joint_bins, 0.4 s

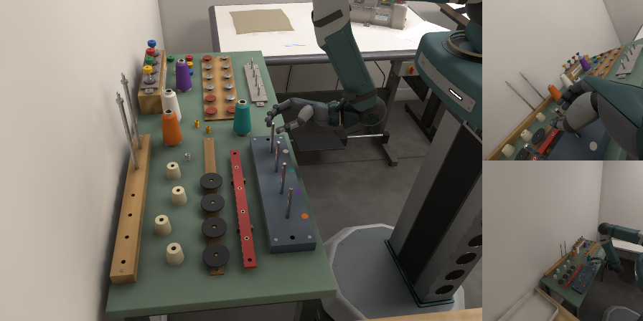R joints 13 76 135 -111 82, 475 -59 948, 89 41 -22, 42 -91 0, 27, tips 15 25 124, 21 68 125, 5 66 124. Torso joints 772. Base. Camera 669 683 1513, -11 -74 -67, -99 14 0

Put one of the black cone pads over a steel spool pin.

120 90 149 154 111 183 128 121 128 128 136 128 127 136 128 128 128 128 128
